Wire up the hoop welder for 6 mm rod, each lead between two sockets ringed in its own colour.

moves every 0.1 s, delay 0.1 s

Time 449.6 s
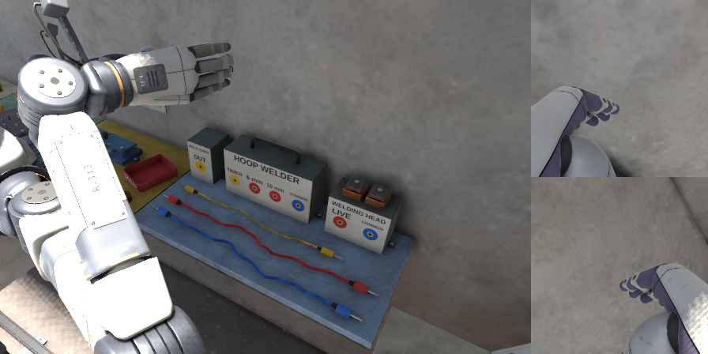C539 R471559398514522597599487489096t515488623i521606624m504606625r487607622l472604602e471607301 L421602486599509485486489402096t515512623i521394624m504394625r487393622l472396602e336669484

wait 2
Li501500500r500511501l500502501
Li502500500m501500500r500542494l502524507
Lm502500500r502564467l506554496
Li502500500r503553448l507562468
Lr502525453l504539454
Ll501513464
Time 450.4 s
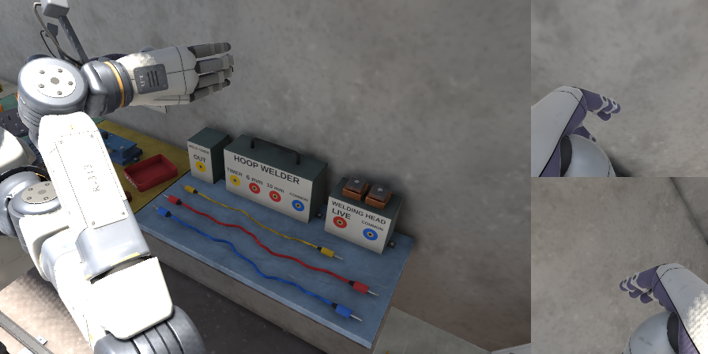C539 R471559398514522597599487489096t515488623i521606624m504606625r487607622l472604602e471607301 L421602486599509485486489402096t515512623i523395624m506394625r490460582l478458588e336669484

Lr500500492l501500485
Ll501500497
Lr500500498l501500498
Ri501500500r500489501l500498501
Ri502500500m501500500r500458494l502476507 Ll500500498
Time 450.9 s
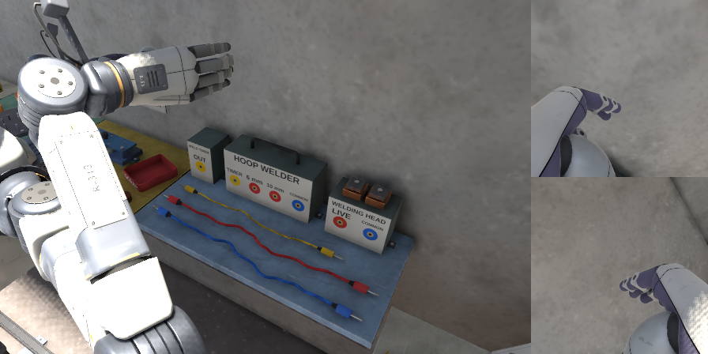C539 R471559398514522597599487489096t515488623i521606624m504606625r487607622l472604602e471607301 L421602486599509485486489402096t515512623i524395624m506394625r490460567l479461562e336669484

Rm502500500r502436467l506446496 Ll500500498
Rm502500500r503447447l507438468
Ri501500500r502475452l504461454
Rl501487464
Rl501500483
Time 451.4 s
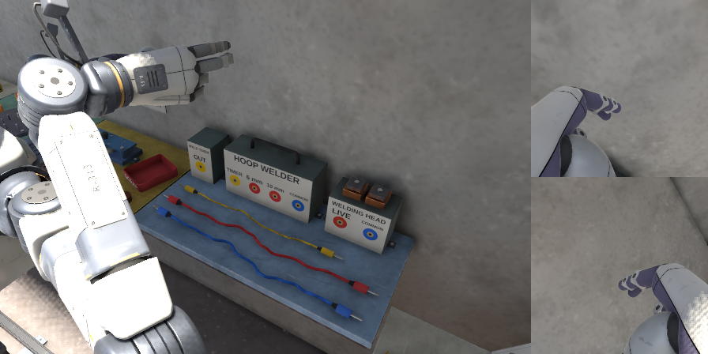C539 R471559398514522597599487489096t515488623i524605624m506606625r490540569l478539566e471607301 L421602486599509485486489402096t515512623i524395624m506394625r490460566l478461560e336669484

Rr500500498l501500495
Rl501500496 B500498495
B500492481
B500484463
B501478448
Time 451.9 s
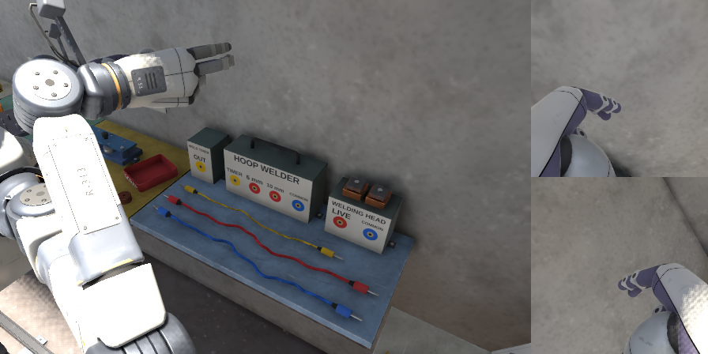C539 R473559391519522596598487483096t515488623i524605624m506606625r490540567l479539560e469607293 L429602482598509480481489402096t515512623i524395624m506394625r490460566l478461560e344669483

B502475439
B502474438
B503476442
B504482454
B503489471
